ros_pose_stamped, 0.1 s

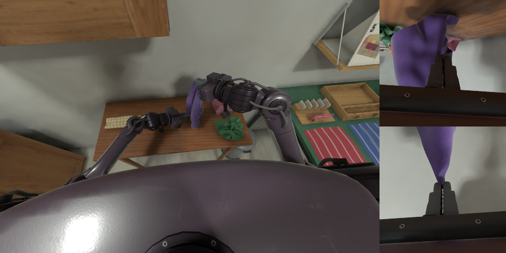R 492 -80 1092, 78 45 -43, -50 87 0, 2. L 496 -32 848, 37 -82 -44, 91 41 0, 2. Base. Head -6 63. Camera 117 -7 1455, 45 -5 -89, -10 -99 0
right_pose: {position: {x: 0.4917, y: -0.0802, z: 1.0921}, orientation: {x: -0.216, y: 0.816, z: 0.139, w: 0.518}}
right_gripper: {position: 0.0017}
left_pose: {position: {x: 0.4961, y: -0.0323, z: 0.8477}, orientation: {x: 0.461, y: 0.711, z: -0.287, w: 0.447}}
left_gripper: {position: 0.0018}
base: {forward: 0.0000, left: 0.0000, turn_left: 0.000}
head: {pan: -0.101, tilt: 1.099}

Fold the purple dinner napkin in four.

right_pose: {position: {x: 0.4906, y: -0.0845, z: 1.0905}, orientation: {x: -0.225, y: 0.817, z: 0.141, w: 0.511}}
right_gripper: {position: 0.0033}
left_pose: {position: {x: 0.4945, y: -0.0194, z: 0.8523}, orientation: {x: 0.468, y: 0.716, z: -0.282, w: 0.433}}
left_gripper: {position: 0.0034}
base: {forward: 0.0000, left: 0.0002, turn_left: 0.000}
